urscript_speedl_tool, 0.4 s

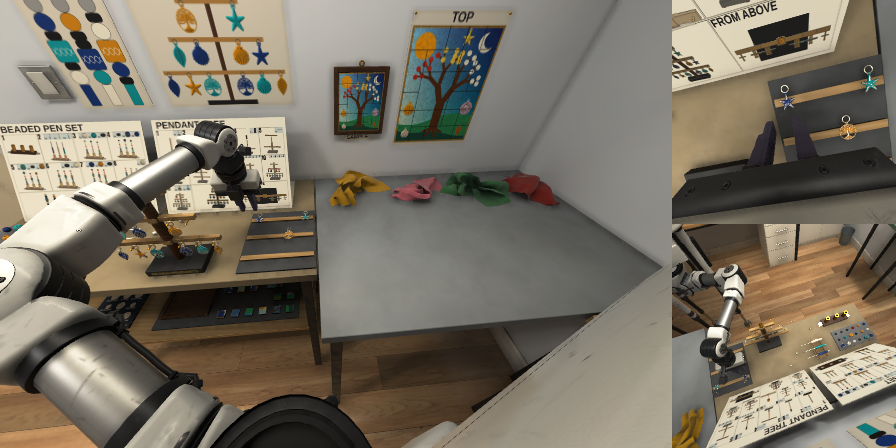R -257 392 530, -2 97 25, 100 0 9, 24. Base. Camera 483, 0 66 75, 100 0 0

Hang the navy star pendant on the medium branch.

speedl(in_tool([0.086, 0.023, 0.103, 0.01, -0.51, 0.00]), a=5)
rq_move(199)
set_base([0.000, 0.000, 0.000])
